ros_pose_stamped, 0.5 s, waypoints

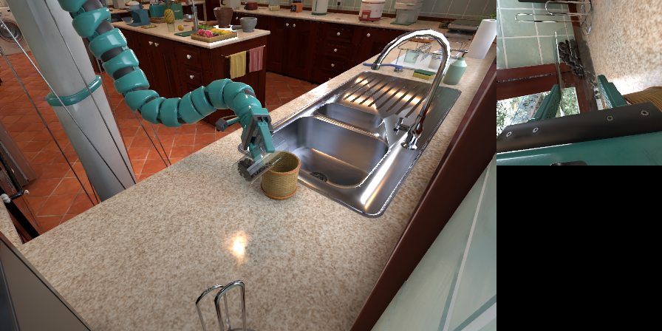R 620 -587 1036, 18 -94 -29, -24 24 -94, 65. Camera 562 -1084 1397, 3 79 -61, 100 -5 -1
pose: {position: {x: 0.6204, y: -0.5869, z: 1.0362}, orientation: {x: -0.154, y: 0.789, z: -0.595, w: 0.001}}
gripper: {position: 0.0648}

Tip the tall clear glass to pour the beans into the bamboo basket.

pose: {position: {x: 0.6244, y: -0.5819, z: 1.0409}, orientation: {x: -0.179, y: 0.758, z: -0.626, w: -0.040}}
gripper: {position: 0.0536}
